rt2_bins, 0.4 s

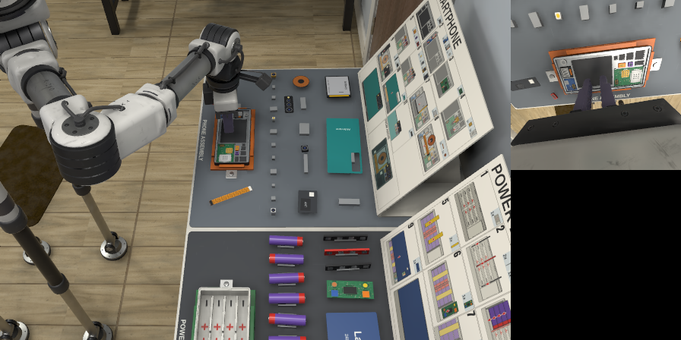R 612 1 39, 0 -1 -100, 9 -100 1, 16. Base. Camera 705 -830 936, -3 61 -79, 100 0 -4

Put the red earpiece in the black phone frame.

0 109 189 128 128 128 160 218 128 128 128
